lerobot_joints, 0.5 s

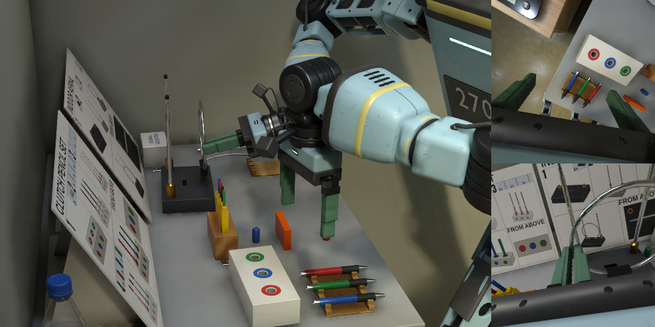R joints 55 81 -79 130 -29 -73 113, 451 -431 143, 91 -33 -25, -34 -94 0, 6. L joints 104 14 -80 90 -96 98 -105, 485 19 211, 0 0 -100, 0 -100 0, 110. Torso joints 455. Base. Camera 1068 978 795, -41 -82 -41, -90 45 0
{"right_j1.pos": 55.4, "right_j2.pos": 80.8, "right_j3.pos": -79.3, "right_j4.pos": 130.4, "right_j5.pos": -29.5, "right_j6.pos": -73.0, "right_j7.pos": 113.1, "right_grip.pos": 6, "left_j1.pos": 104.3, "left_j2.pos": 14.2, "left_j3.pos": -80.5, "left_j4.pos": 89.8, "left_j5.pos": -96.3, "left_j6.pos": 97.9, "left_j7.pos": -105.4, "left_grip.pos": 100, "t1.pos": 454.8, "forward.pos": 0.0, "left.pos": 0.0, "turn_left.pos": 0.0}

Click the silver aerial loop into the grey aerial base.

{"right_j1.pos": 55.7, "right_j2.pos": 80.0, "right_j3.pos": -78.7, "right_j4.pos": 128.1, "right_j5.pos": -30.0, "right_j6.pos": -71.6, "right_j7.pos": 113.1, "right_grip.pos": 0, "left_j1.pos": 104.2, "left_j2.pos": 14.2, "left_j3.pos": -80.5, "left_j4.pos": 89.7, "left_j5.pos": -96.3, "left_j6.pos": 97.9, "left_j7.pos": -105.4, "left_grip.pos": 100, "t1.pos": 454.8, "forward.pos": 0.0, "left.pos": 0.0, "turn_left.pos": 0.0}
